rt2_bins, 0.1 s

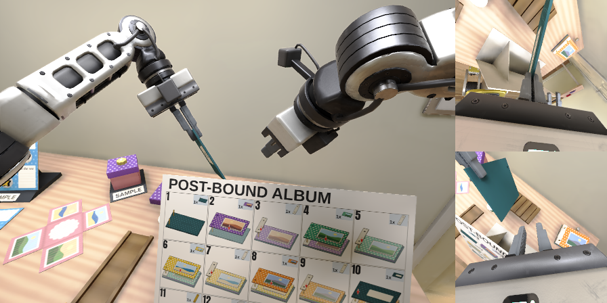R 438 -126 1103, 62 17 -77, 51 -83 23, 22. L 515 27 1102, -23 -47 -85, 32 -86 39, 2. Base. Camera 130 -9 1274, 87 -8 -49, -9 -100 0

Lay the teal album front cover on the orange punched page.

0 122 138 139 127 118 138 204 125 128 139 120 139 133 255 128 128 128
